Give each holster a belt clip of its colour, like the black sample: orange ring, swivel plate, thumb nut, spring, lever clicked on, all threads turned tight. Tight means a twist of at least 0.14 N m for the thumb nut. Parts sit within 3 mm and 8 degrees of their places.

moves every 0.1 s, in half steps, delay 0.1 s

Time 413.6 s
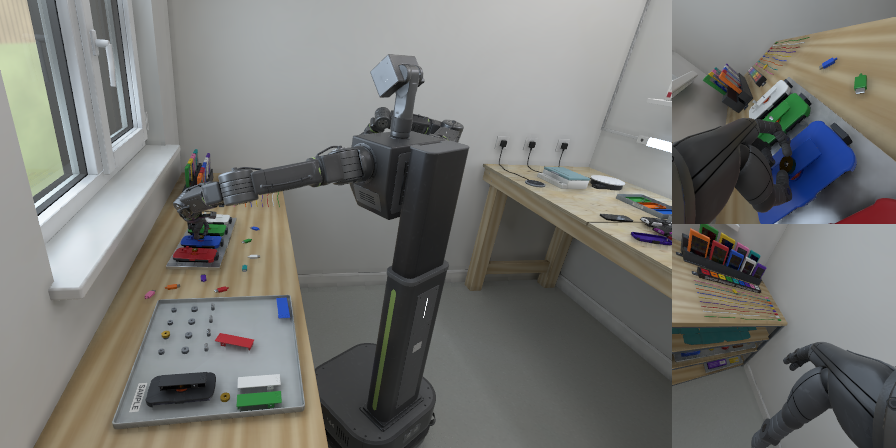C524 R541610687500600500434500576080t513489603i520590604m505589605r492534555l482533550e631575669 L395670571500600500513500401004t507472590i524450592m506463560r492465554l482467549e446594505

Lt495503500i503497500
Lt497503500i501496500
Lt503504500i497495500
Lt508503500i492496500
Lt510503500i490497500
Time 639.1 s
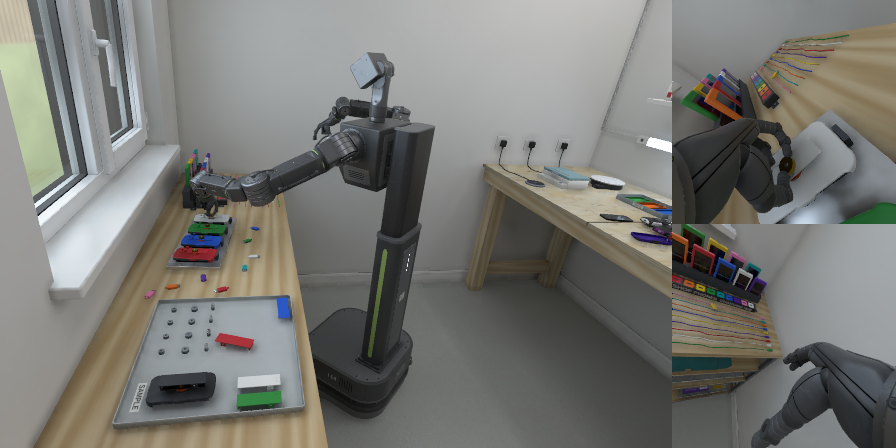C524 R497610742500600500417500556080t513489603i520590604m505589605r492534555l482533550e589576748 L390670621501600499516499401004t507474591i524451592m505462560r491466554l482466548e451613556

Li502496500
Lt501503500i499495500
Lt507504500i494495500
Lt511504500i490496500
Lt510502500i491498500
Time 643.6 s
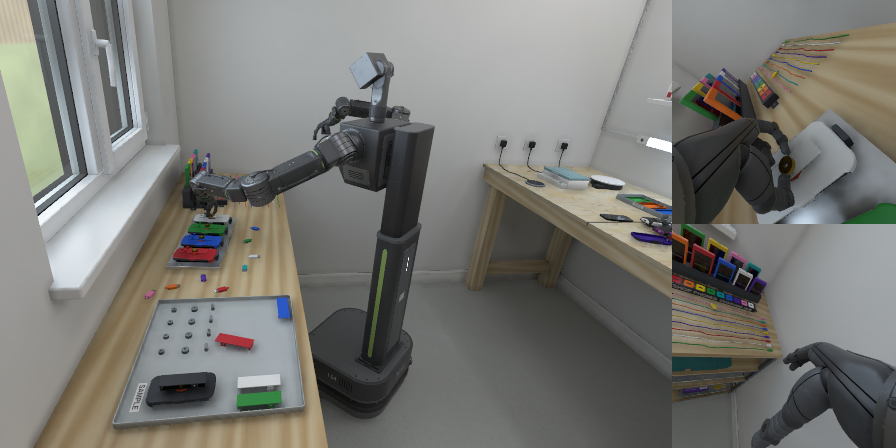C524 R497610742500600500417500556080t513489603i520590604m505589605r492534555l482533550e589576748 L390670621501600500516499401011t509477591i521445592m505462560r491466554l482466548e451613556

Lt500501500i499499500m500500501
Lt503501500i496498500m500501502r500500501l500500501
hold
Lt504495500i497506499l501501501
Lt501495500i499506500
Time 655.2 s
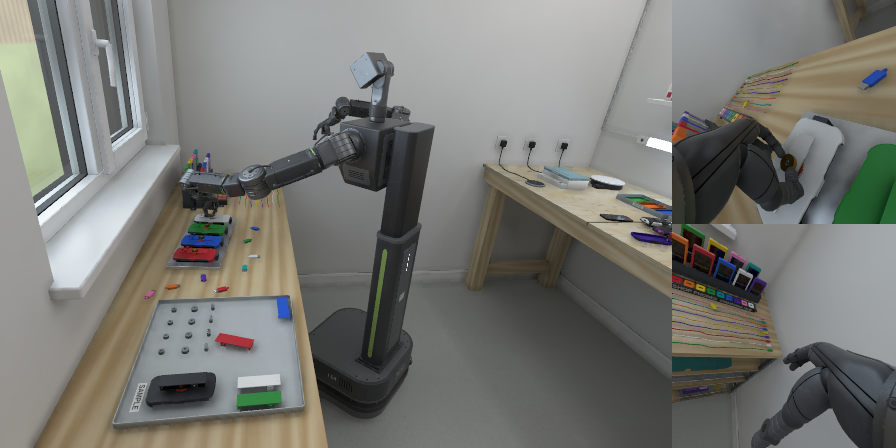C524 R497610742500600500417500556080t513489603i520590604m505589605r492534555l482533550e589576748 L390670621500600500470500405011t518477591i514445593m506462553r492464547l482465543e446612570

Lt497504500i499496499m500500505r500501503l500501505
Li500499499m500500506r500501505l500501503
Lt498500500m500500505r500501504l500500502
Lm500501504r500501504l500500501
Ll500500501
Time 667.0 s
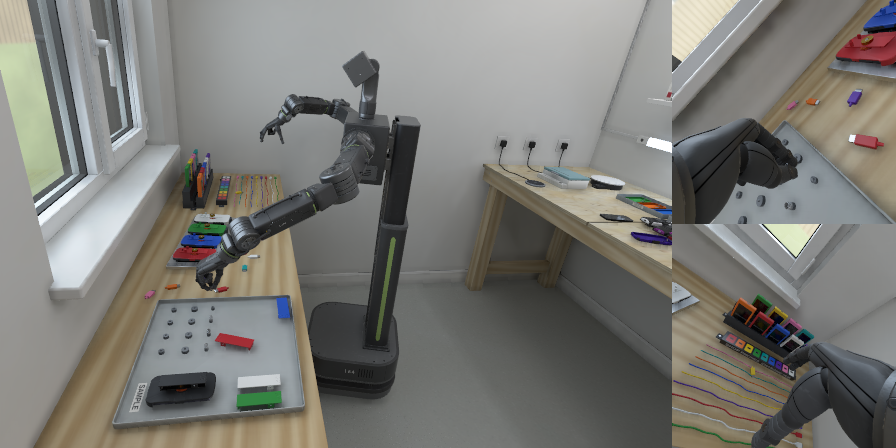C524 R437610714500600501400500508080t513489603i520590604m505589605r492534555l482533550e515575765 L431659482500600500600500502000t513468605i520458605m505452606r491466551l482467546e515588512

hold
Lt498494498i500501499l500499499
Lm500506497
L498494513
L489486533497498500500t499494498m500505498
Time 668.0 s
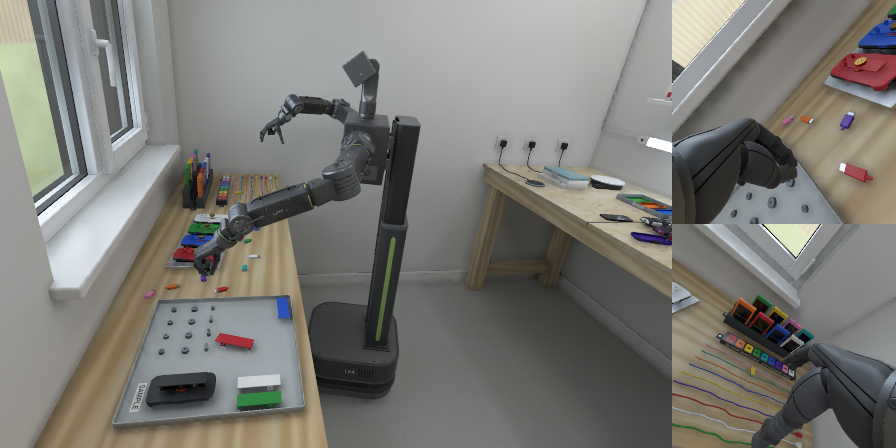C524 R437610714500600501400500508080t513489603i520590604m505589605r492534555l482533550e515575765 L425655496500600499600500503000t513467605i520459605m505452606r491465550l482466546e516586512

L437494645
L437496645501496502500
L439498644501496502500
L438496643e431544530
L439496644500496503500
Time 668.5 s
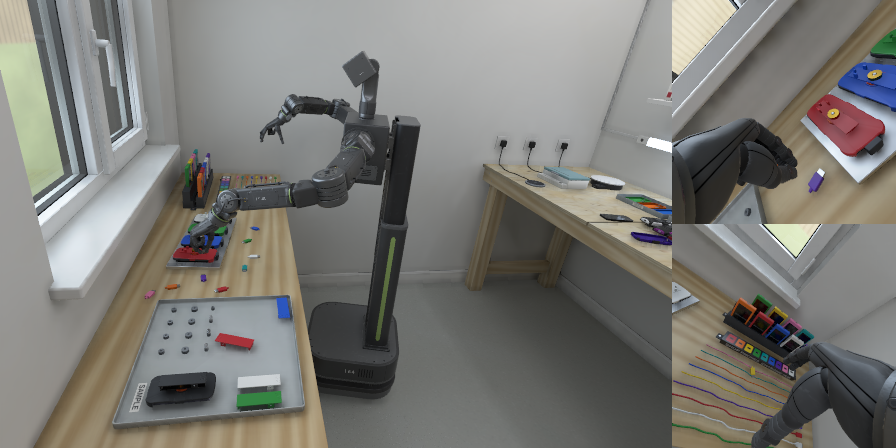C524 R437610714500600501400500508080t513489603i520590604m505589605r492534555l482533550e515575765 L412654525500600500600500505000t513467605i520459605m505452606r491466550l482466545e508593515

L437496645498496501500
L437498645
L437498645500496500500
L439498644
L439500644501496502500
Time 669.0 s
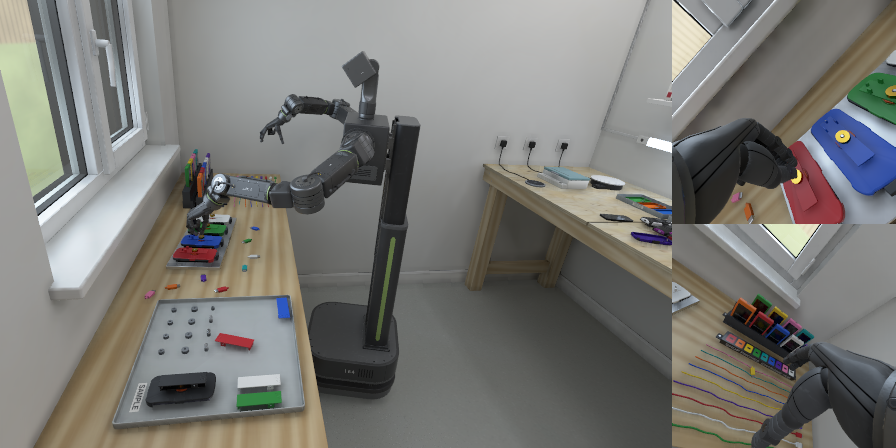C524 R437610715500600501400500508080t513489603i520590604m505589605r492534555l482533550e515575765 L399654555500600499600500508000t513467605i520459605m505452606r491466550l482466545e491603525

L441506643
L442514639500496503500
L446526630e424524605
L456532606
L470534573500498500500
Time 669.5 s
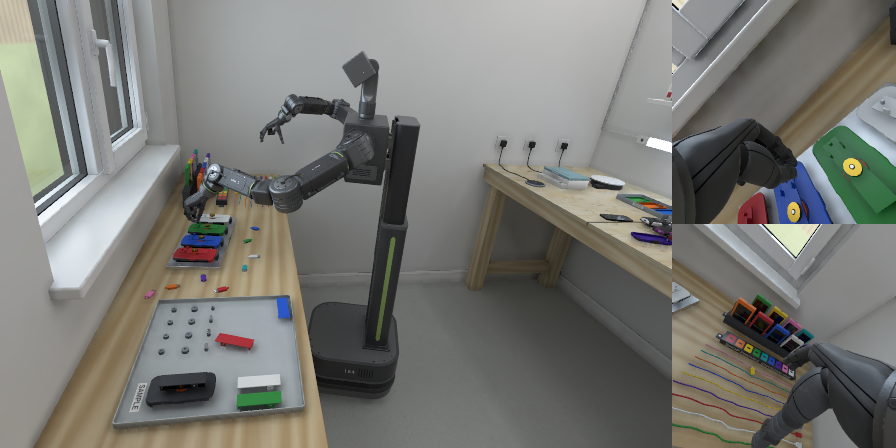C524 R437610715500600501400500508080t513489603i520590604m505589605r492534555l482533550e515575765 L387656584500600500599500510000t513467605i520459605m505452606r491466550l482466545e474611544

L484528540
hold
hold
hold
hold
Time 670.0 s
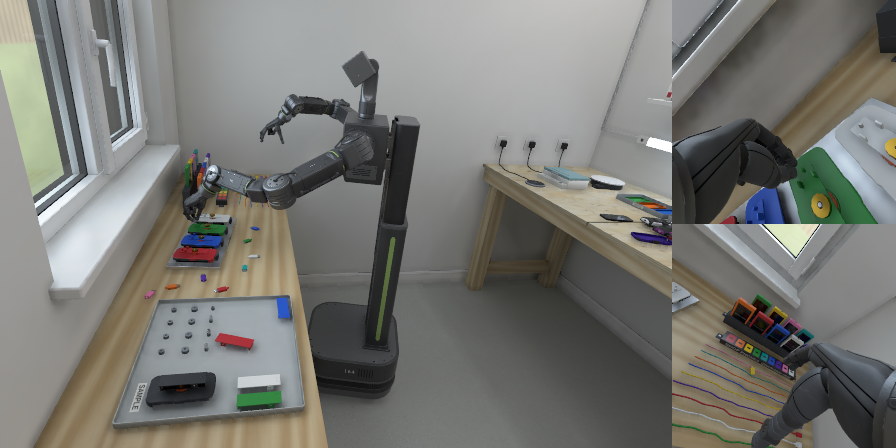C524 R437610715500600500400500508080t513489603i520590604m505589605r492534555l482533550e515575765 L383661594500600500599500511000t513467605i520459605m505452606r491466550l482466545e469613553

hold
hold
L503500497
hold
hold
hold
L502498499
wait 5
L501502502
L502504506500502500500
L502506509
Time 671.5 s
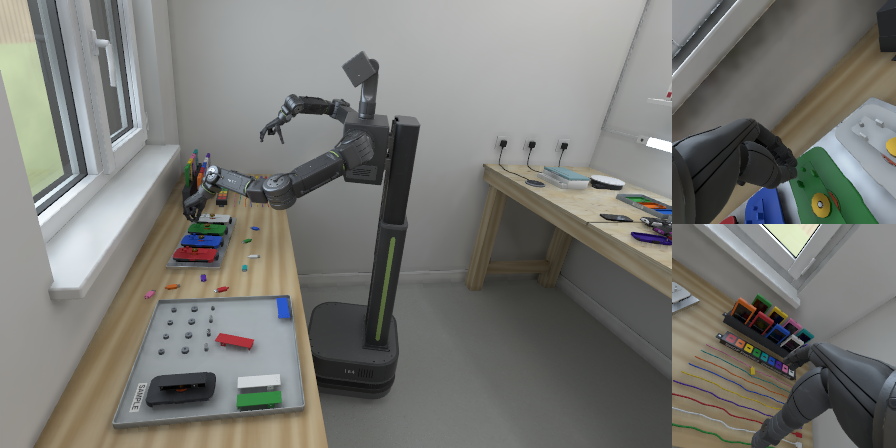C524 R437610715500600500400500508080t513489603i520590604m505589605r492534555l482533550e515575765 L383662594500600500599500511000t513467605i520459605m505452606r491466550l482466545e469613553

L503508510498504501500
L502510509
L502512506
L501512502
L503510500
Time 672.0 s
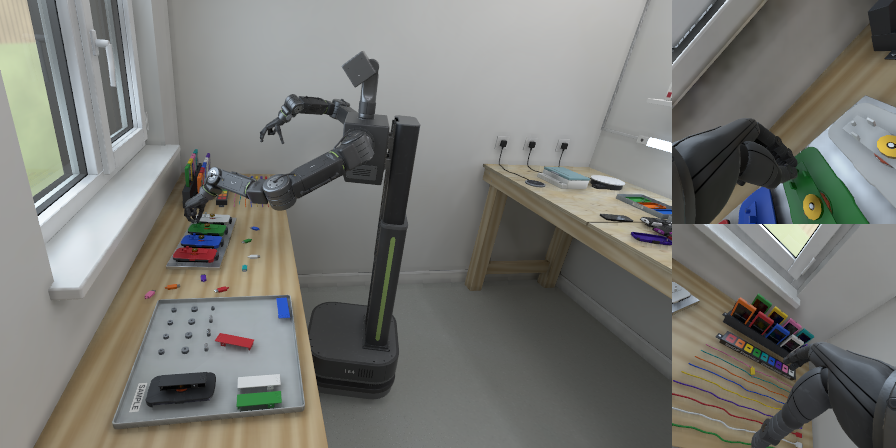C524 R437610715500600500400500508080t513489603i520590604m505589605r492534555l482533550e515575765 L383664596500600499600500509000t513467605i520459605m505452606r491466550l482466545e469614554

hold
L502504499
L502504499
hold
hold
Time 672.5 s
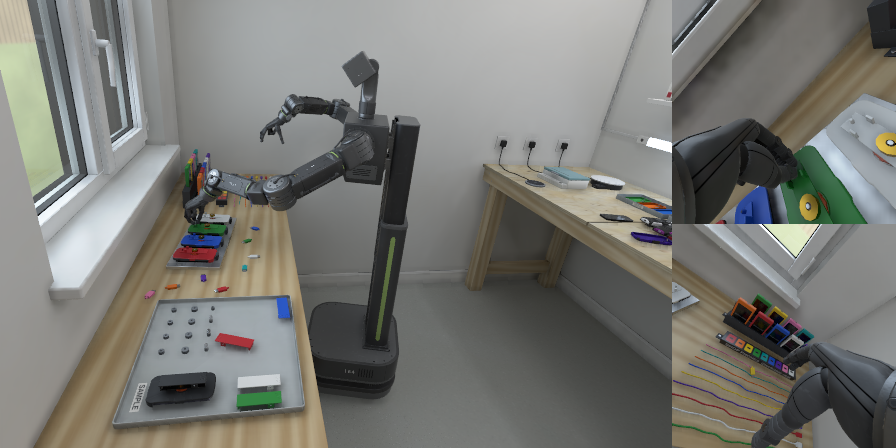C524 R437610715500600500400500508080t513489603i520590604m505589605r492534555l482533550e515575765 L383665596500600499600500509000t513467605i520459605m505452606r491466550l482466545e469614555

L503500500
L503502500
L503504500
L502506499
hold
Lt498496499m500503499
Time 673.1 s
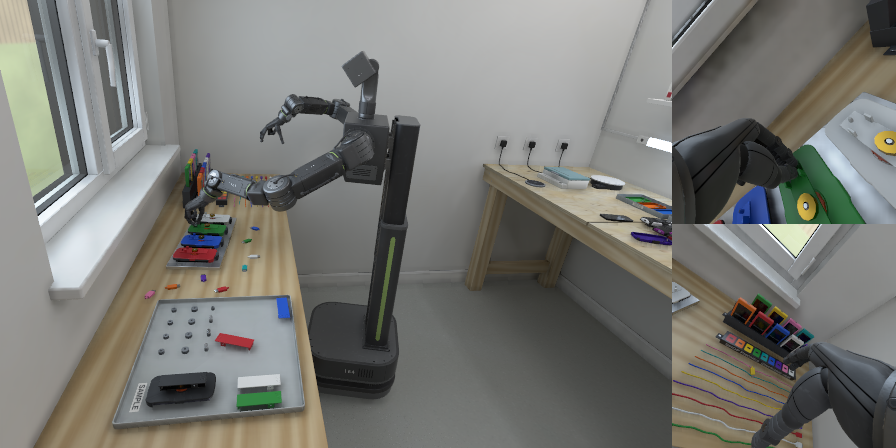C524 R437610715500600500400500508080t513489603i520590604m505589605r492534555l482533550e515575765 L383666596500600499600500509000t513467605i520459605m505452606r491466550l482466545e469615555

Lt500499500m500501500
Lt500501500i500499500m500499500
Lt500501500i500498500m500499500
Lt500502499i500497500m500498499
Lt500503499i500497500m500497499
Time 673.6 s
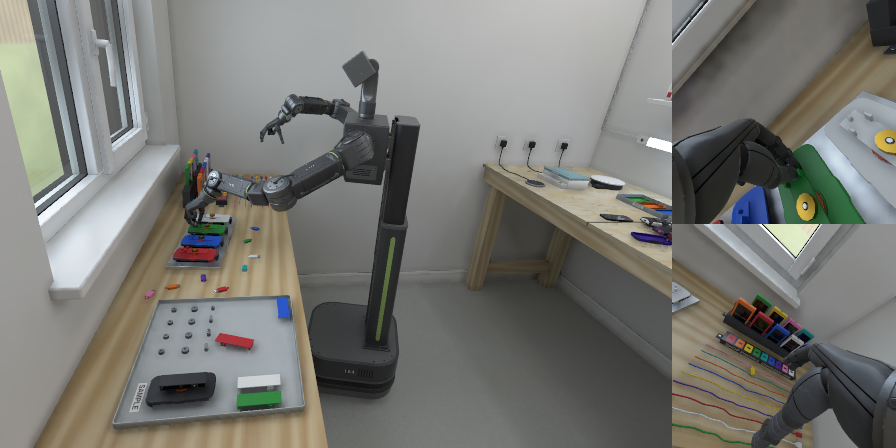C524 R437610715500600500400500508080t513489603i520590604m505589605r492534555l482533550e515575765 L383667596500600499600500509002t513469605i520458604m505450606r491466550l482466545e469615555

Lt500506500i500491501m500494500r500500501l500500501
Lt500506500i500490501r500501503
Lm500498500r500501504l500500501
Li500496500r500500504l500500501
Lr500500502l500500501
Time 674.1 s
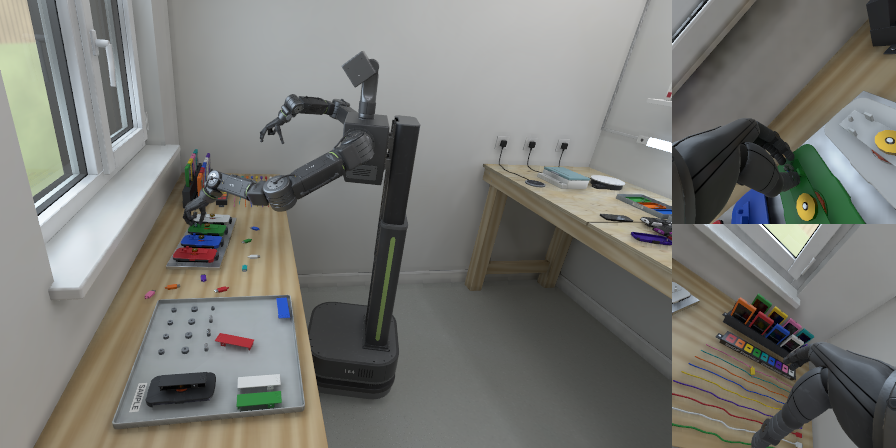C524 R437610715500600500400500508080t513489603i520590604m505589605r492534555l482533550e515575765 L383667596500600499600500509017t513475605i520447605m505445606r491466553l481466546e469615555

Li500499500r500500502l500500501
Lr500500501l500500501
Ll501501503
hold
Ll500500501
Ll500501500
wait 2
L503490500503500500500
L503480497t500501500i500498500m500499500
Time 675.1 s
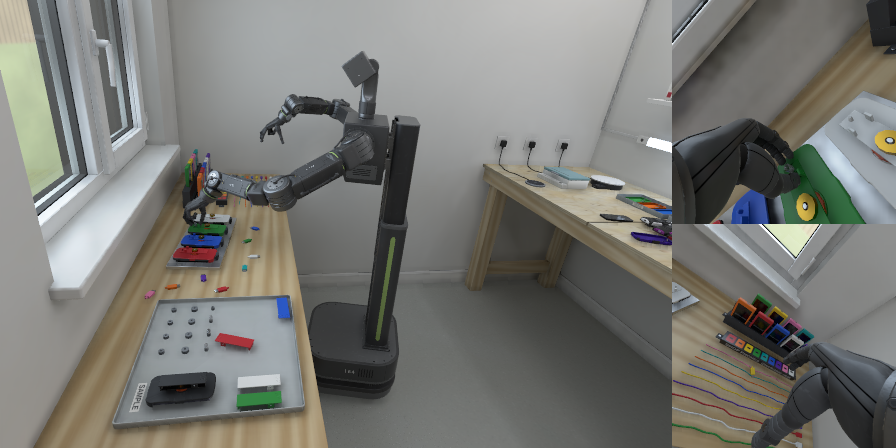C524 R437610715500600500400500508080t513489603i520590604m505589605r492534555l482533550e515575765 L383667596500600499600500509018t513476604i520446605m505445605r491466555l482468550e469615555

L508462482503496500500t500502500m500498500
L517446459502492499500
L533444422500484500500
L547452389500476500500
L558468364500472500500e560472407
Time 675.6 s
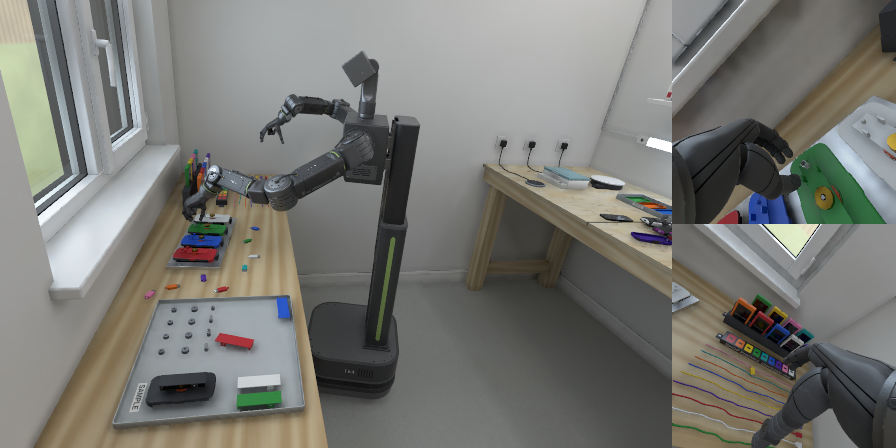C524 R437610715500600500400500508080t513489603i520590604m505589605r492534555l482533550e515575765 L385659590500600500599500513022t513478604i520444605m505443606r492466555l482468550e471612549

L563482352500468500500
L564490348500468500500
L564496348502468499500
L564498348500468497500
L563498349499466498500
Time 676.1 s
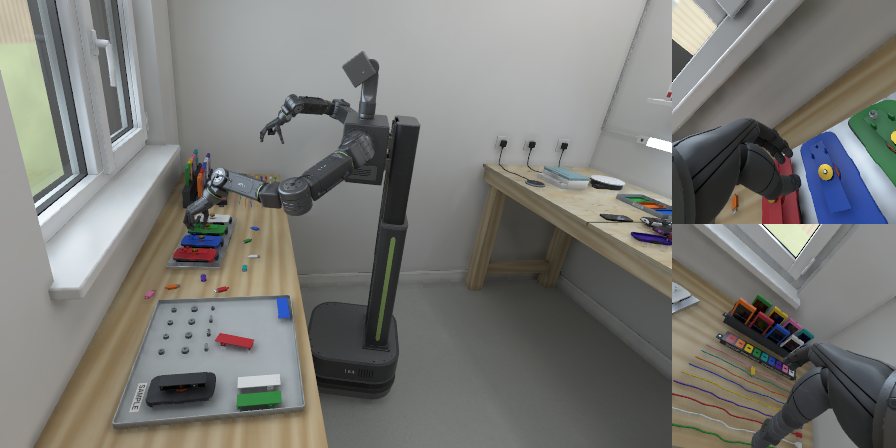C524 R437610715500600500400500508080t513489603i520590604m505589605r492534555l482533550e515575765 L396655561499600501594501534022t513478604i520444605m505443606r492466555l482468550e485607531

L564498350499466498500
L564498350500468500500
L566498349500468500500
L563498349500468500500
L563498349499468498500
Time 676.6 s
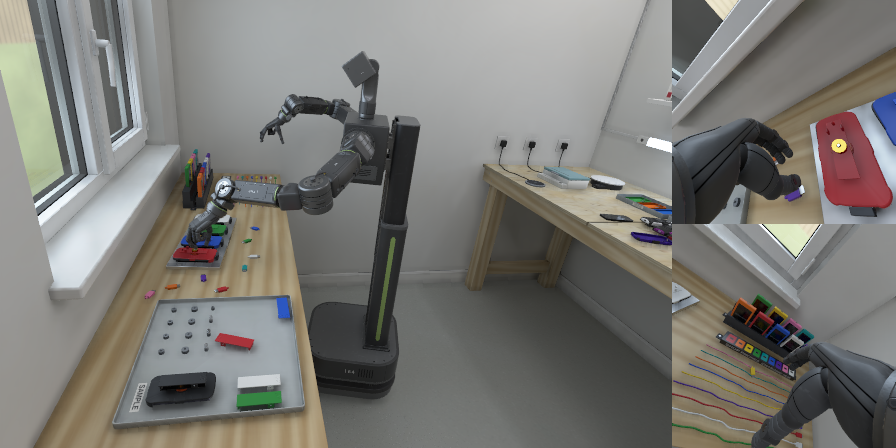C524 R437610715500600500400500508080t513489603i520590604m505589605r492534555l482533550e515575765 L409655530499600501584500555022t513478604i520444605m505443606r492466555l482468550e501599519

L563498349499468498500
L564498350499466498500
L564498350498466501500
L564504350498466501500
L563512352498468501500
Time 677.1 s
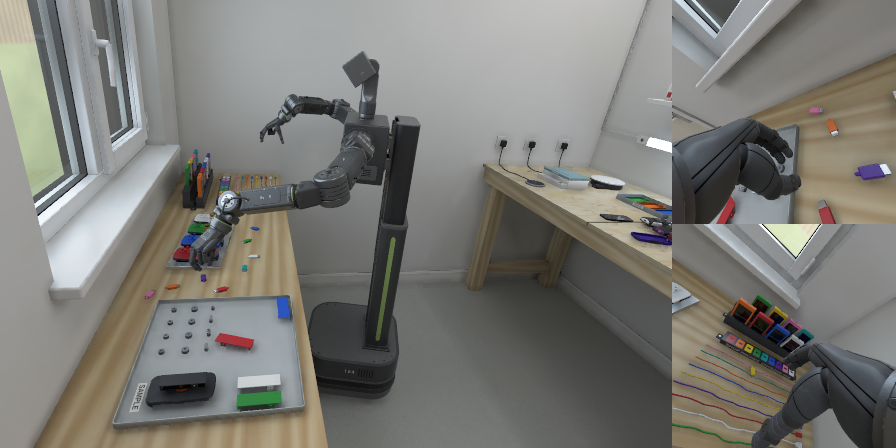C524 R437610714500600500400500508080t513489603i520590604m505589605r492534555l482533550e515575765 L421656499500600501569499572022t513478604i520444605m505443606r492466555l482468550e511591514

L561526361499470498500
L554538375499472498500
L541544407499480498500
L526542444497488500500
L513530473498494501500
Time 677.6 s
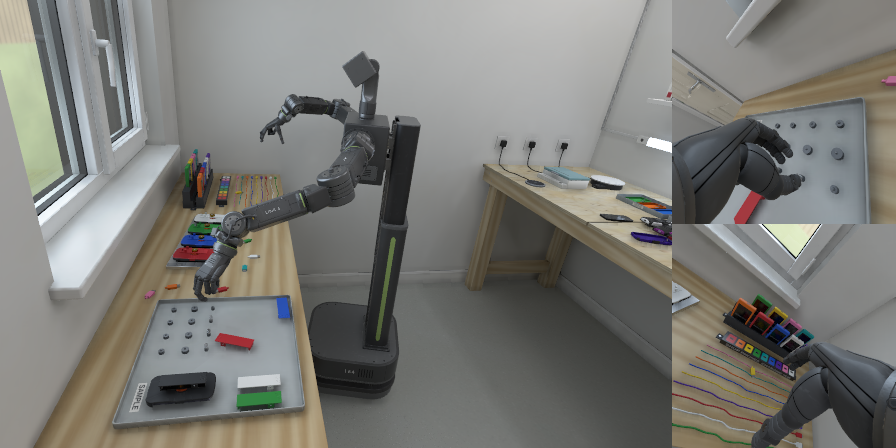C524 R437610714500600501400500508080t513489603i520590604m505589605r492534555l482533550e515575765 L432661471500600501553499585022t513478604i520444605m505443606r492466555l482468550e513591513

L506518492
hold
hold
hold
hold
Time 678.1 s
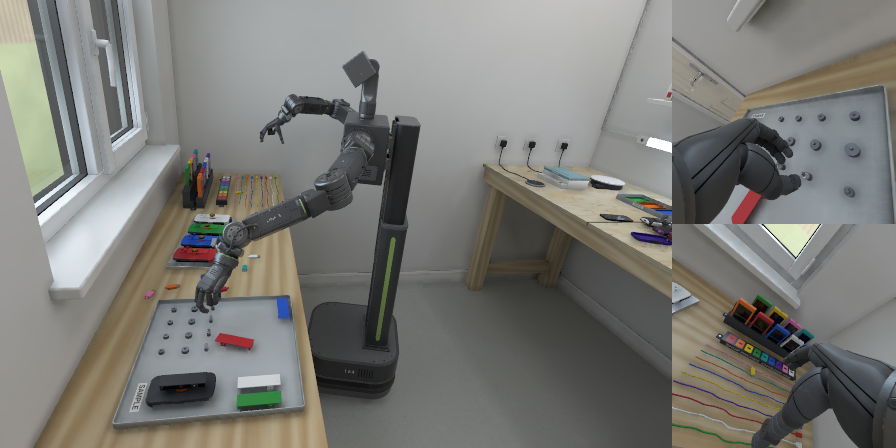C524 R437610714500600501400500508080t513489603i520590604m505589605r492534555l482533550e515575765 L433665468499600501550500586022t513478604i520444605m505443606r492466555l482468550e511594514

hold
hold
L501496504
hold
L501496504
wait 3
L503506503499500498500
L503516503
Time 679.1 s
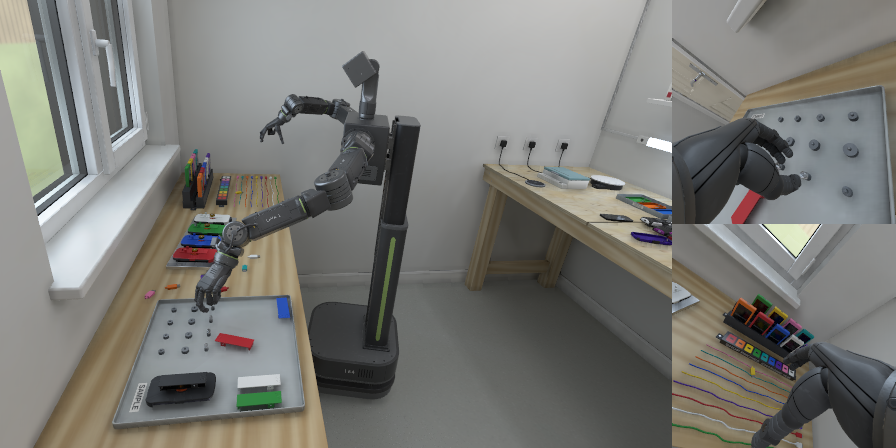C524 R437610714500600501400500508080t513489603i520590604m505589605r492534555l482533550e515575765 L433665468499600501550500586022t513478604i520444605m505443606r492466555l482468550e512593514

L503530503
L501538502
L501538502e480518507
L501532502e485516507
L501522502e490510506
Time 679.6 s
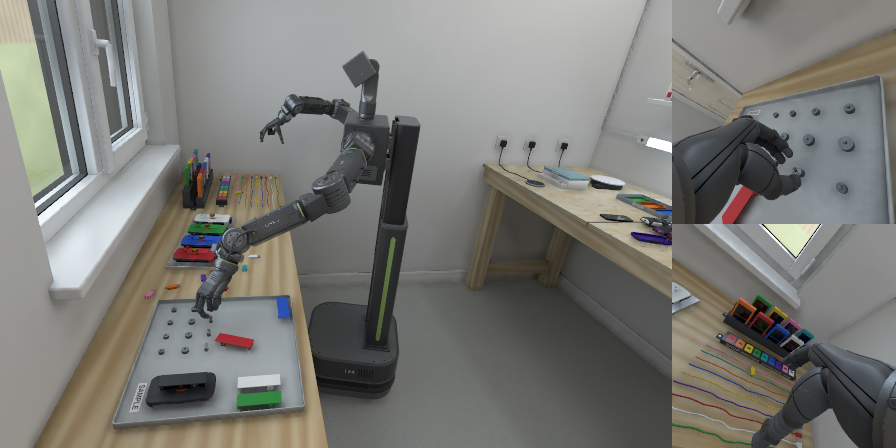C524 R437610714500600501400500508080t513489603i520590604m505589605r492534555l482533550e515575765 L433671468500600500550500586022t513478604i520444605m505443606r492466555l482468550e510597515

L503512500
L503506500
hold
hold
Lt500497500i500503500m500503500
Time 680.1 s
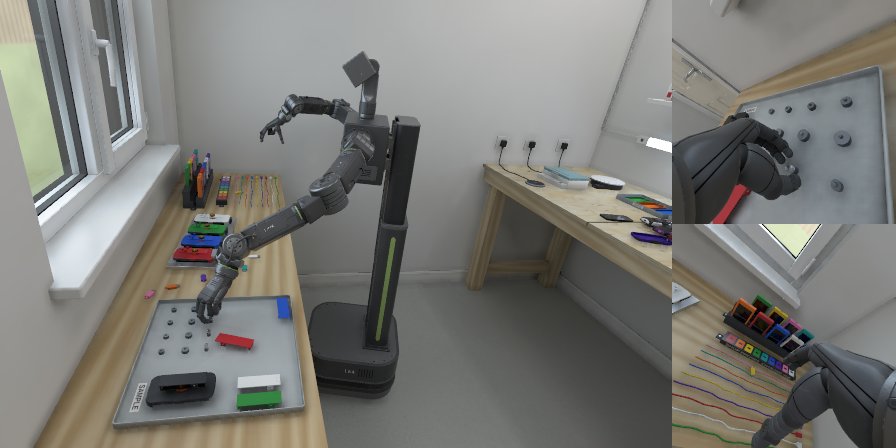C524 R437610714500600501400500508080t513489603i520590604m505589605r492534555l482533550e515575765 L433674468500600500550500586022t513478604i520444605m505443606r492466555l482468550e508598516

Lt500495500i500505500m500506500
Lt500495500i500505500
Lt500496500i500505500m500506500
Lt500496500i500505500m500506500
Lt500496500i500505500m500506500
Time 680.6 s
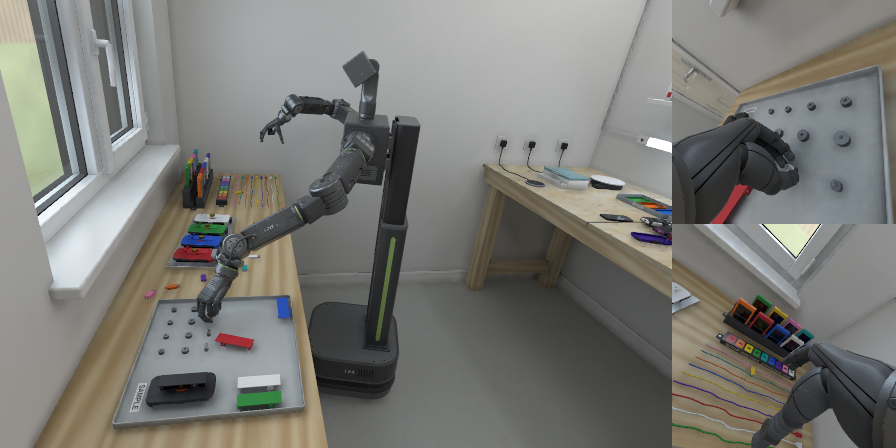C524 R437610714500600501400500508080t513489603i520590604m505589605r492534555l482533550e515575765 L433674468500600500550500586009t513472604i520450605m505450606r492466555l482468550e508598516

Lt500496500i500506500m500506500
Lt499500500i500506500m500501499
Lt500496499i500501499m500503498
Lt500493497i499501498m500504497r500500498l501499498
Lt500494498i500499499m500503499
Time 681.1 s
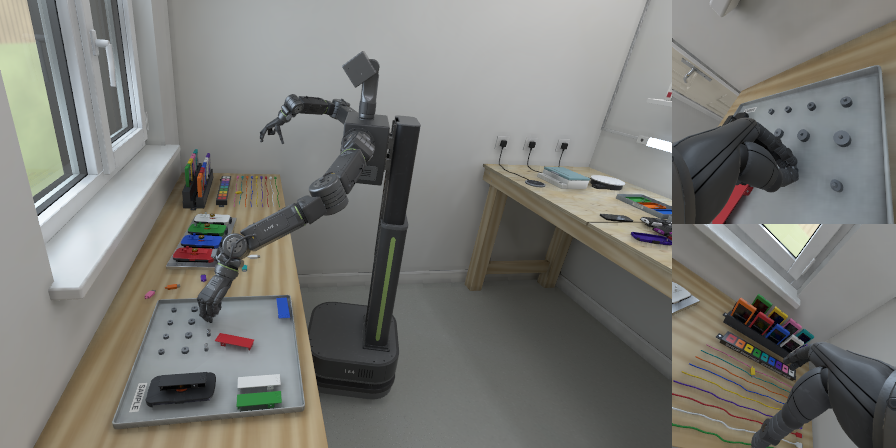C524 R437610714500600501400500508080t513489603i520590604m505589605r492534555l482533550e515575765 L433674468500600500550500586002t513470605i520456605m505454606r492466555l482468550e508598516

L501492502i500501500m500504499r500500497l501500498
L501486502i500502500l500500498
L501474502t499496499r500499498
L503462500l500499499
L503446500
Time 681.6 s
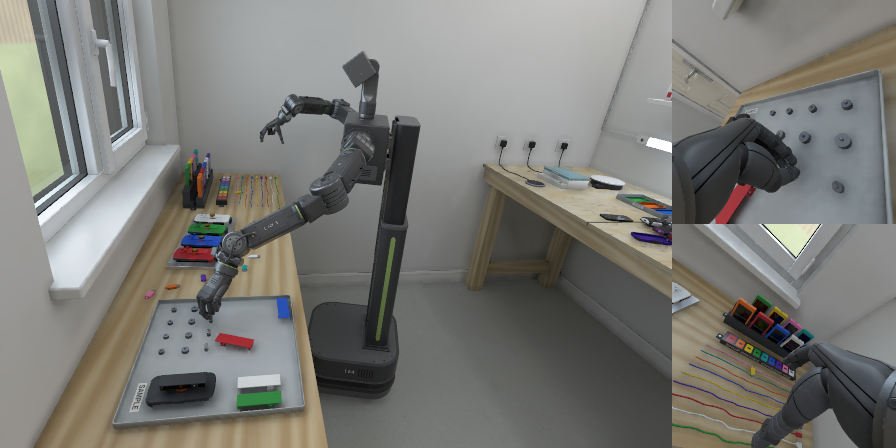C524 R437610714500600501400500508080t513489603i520590604m505589605r492534555l482533550e515575765 L433672468500600500550500586001t514469604i520456605m505454606r492466552l482467546e509597515

L504432502
L504428502
L501432502
L501452502
hold
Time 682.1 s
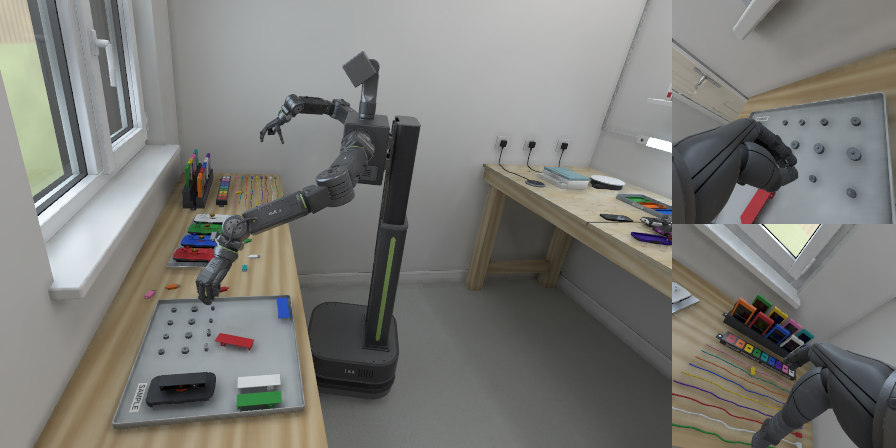C524 R437610714500600501400500508080t513489603i520590604m505589605r492534555l482533550e515575765 L433660468500600500550500586001t513469604i520456605m505454606r492465552l482466546e512591513

hold
L501496502
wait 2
L494488526500504500500
L483480554500508500500
L468476595500516500500
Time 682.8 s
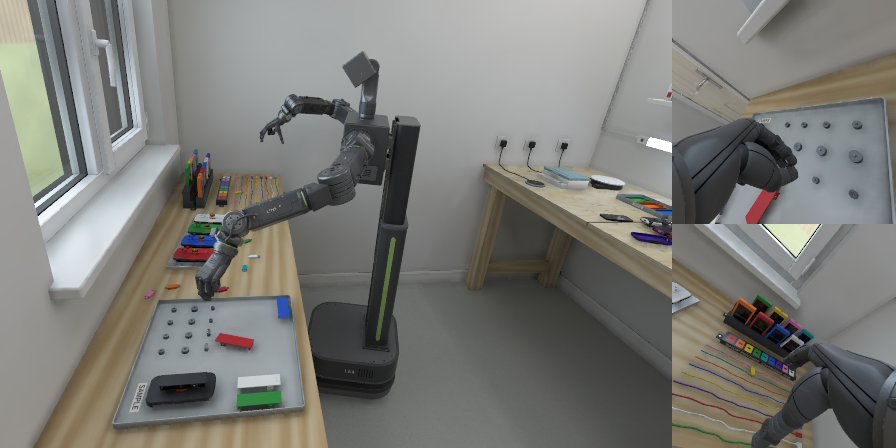C524 R437610714500600501400500508080t513489603i520590604m505589605r492534555l482533550e515575765 L433657469500600500551500586001t513469604i520456605m505454606r492465552l482466546e513589513

L456478627500522500500
L449486649500526500500t499495499i500501500m500505498r500500499
L445492660500528500500m500505497
L445496663500528500500t499494498i499501499l500500499
L445496663501528502500r500499499
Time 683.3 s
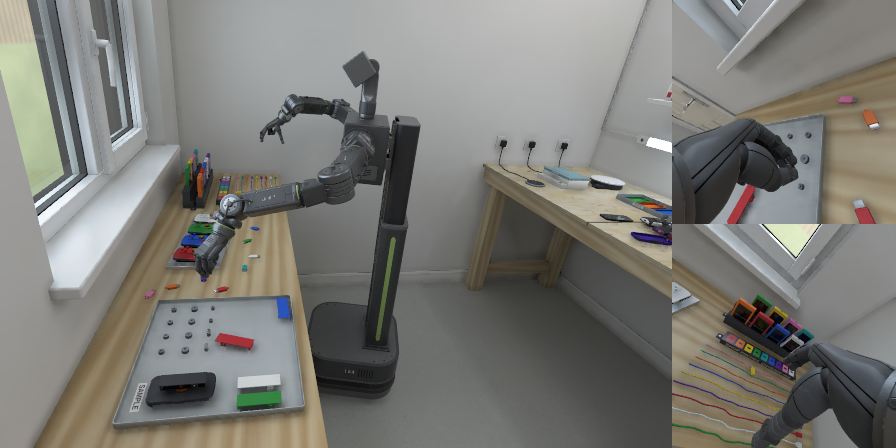C524 R437610714500600501400500508080t513489603i520590604m505589605r492534555l482533550e515575765 L424654493500600499563500578002t513469605i520456605m506455606r492466551l482466546e513589513

L443496662501528502500t499493498
L443498662501528502500e441542527
L443498662502528499500
L446498662502528499500
L446498662500528500500
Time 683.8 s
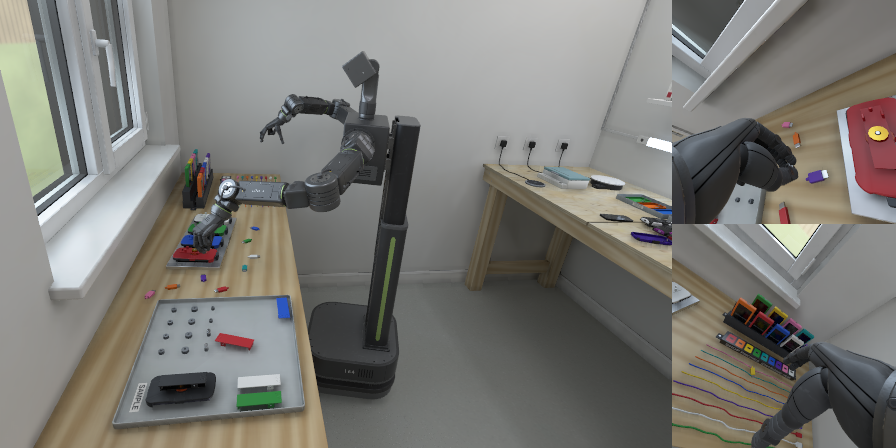C524 R437610714500600501400500508080t513489603i520590604m505589605r492534555l482533550e515576765 L413654527500600499577500564001t513469605i520456605m506454605r492465550l482466545e502597517

L445498660501528502500
L445498660501528502500
L445498660501528502500t499495498i500501500m499505498e413532574
L445498660500528500500e412516578
L445498660500528500500r500501500e412508585
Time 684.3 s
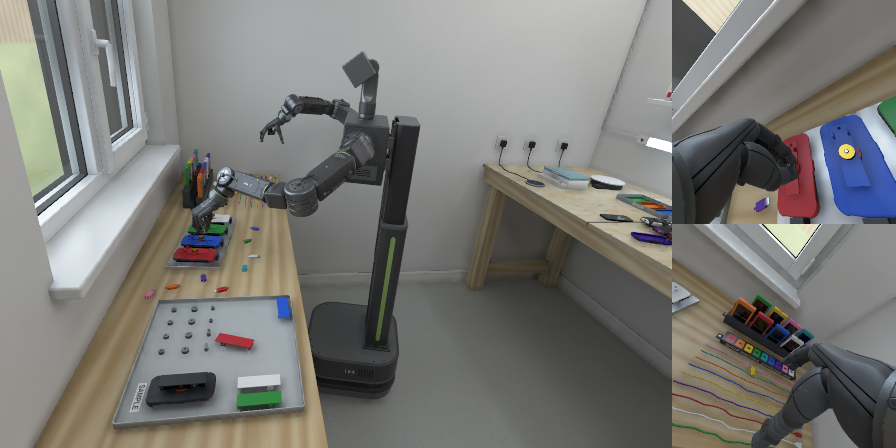C524 R437610715500600501400500508080t513489603i520590604m505589605r492534555l482533550e515576765 L401654560500600500588500548002t514469605i520455605m505454606r492465550l482466545e486607529

L445498660500528500500l500500501e412496591
L445498660501528502500e417496600
L445502660501528502500t499494499e423498607
L445508657501528502500t499494498i500502499l500500499
L449518649501526502500r500499499
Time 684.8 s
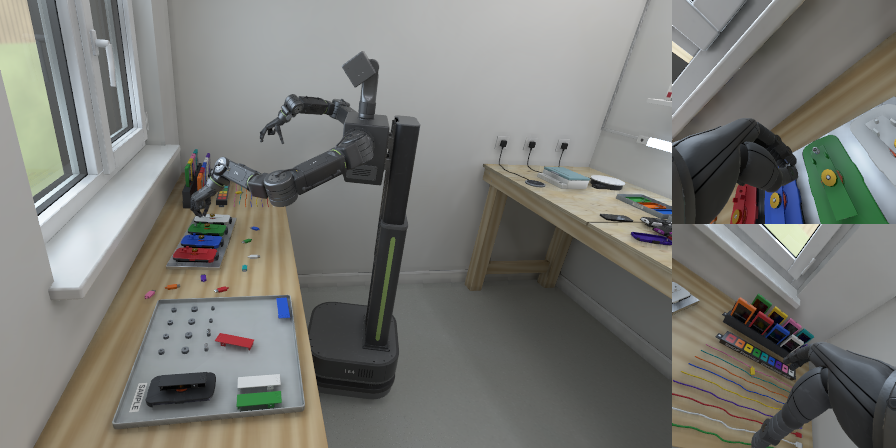C524 R437610715500600501400500508080t513489603i520590604m505589605r492534555l482533550e515575765 L390654593501600500595500530001t514469604i520455605m505455606r492466550l482466546e469607548

L455528636501524502500
L468534601501518502500
L479534565500512503500
L491524529
hold
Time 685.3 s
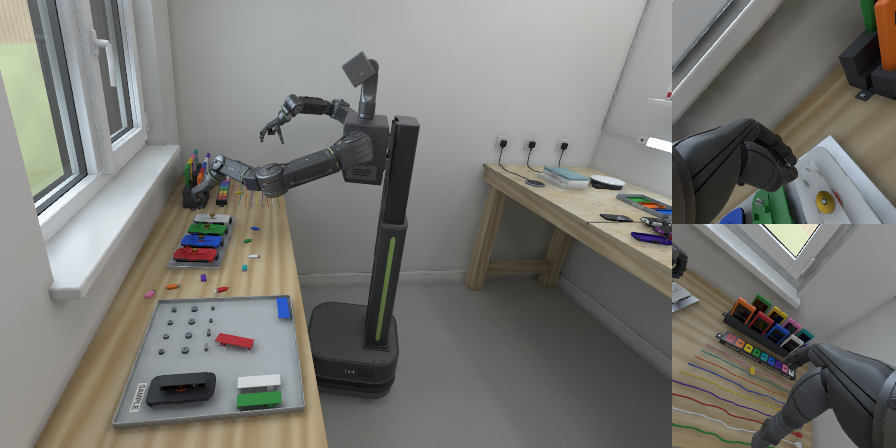C524 R437610715500600500400500508080t513489603i520590604m505589605r492534555l482533550e515575765 L381659619501600499599499515001t514469604i520456605m505455606r492465549l482466545e461609570

Lt498496499i499500500
Lr500500501l501500501
L502500499
Li500501500m500504498
hold
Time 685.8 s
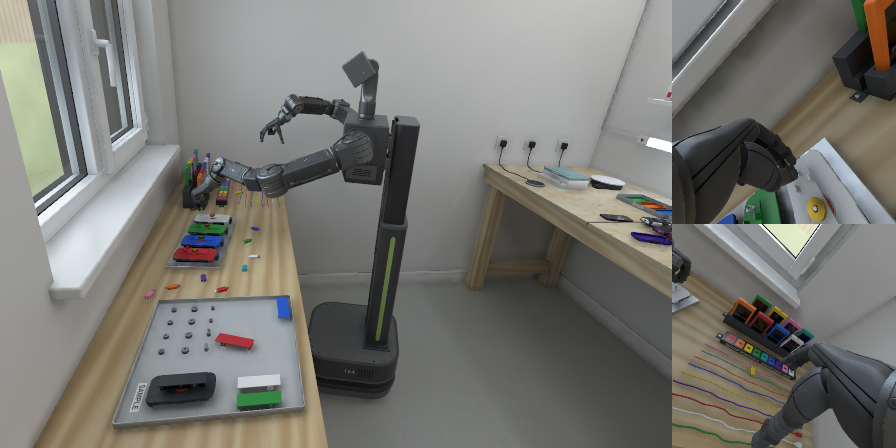C524 R437610715500600500400500508080t513489603i520590604m505589605r492534555l482533550e515575765 L381661620500600499599500514002t513469604i519456605m505455606r492465550l482466546e461610572

hold
hold
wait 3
L503500497
L503504497502502499500
L505510496
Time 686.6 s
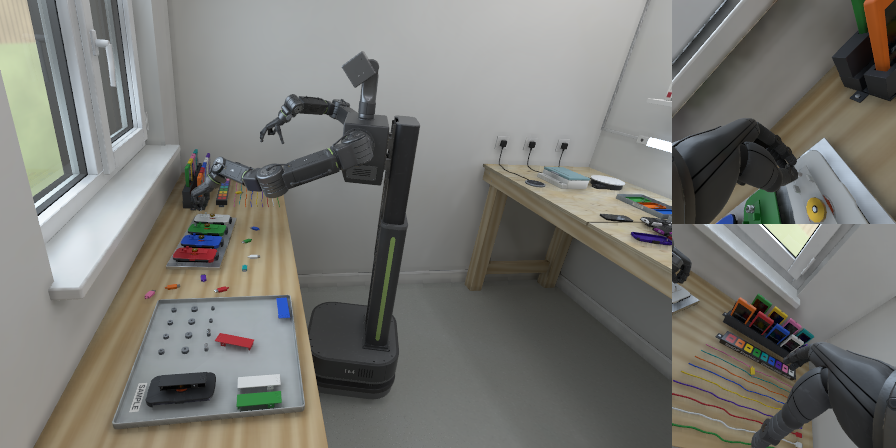C524 R437610715500600500400500508080t513489603i520590604m505589605r492534555l482533550e515575765 L381661620500600499599500514002t513469604i520456605m505455606r492465550l482466546e461610572

L503512497
L503514497
L503514497
L503512497
L502508499
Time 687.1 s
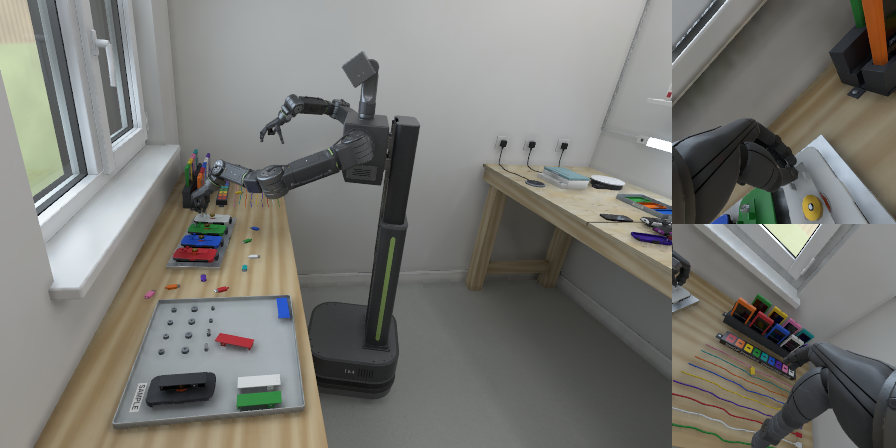C524 R437610715500600500400500508080t513489603i520590604m505589605r492534555l482533550e515575765 L381664620500600500599500513002t513469604i520456605m505455606r492465550l482466546e461611572

L502506499
hold
L503502497
hold
L502500499
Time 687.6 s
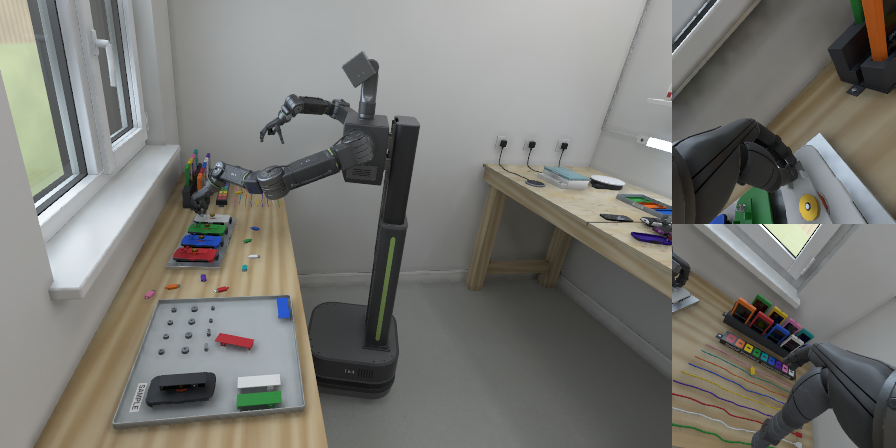C524 R437610715500600500400500508080t513489603i520590604m505589605r492534555l482533550e515575765 L381666620500600500599500513002t513469604i520456605m505455606r492465550l482466546e461612572

L502500499
L502504499
L502506499
hold
Lt499495499m500503499
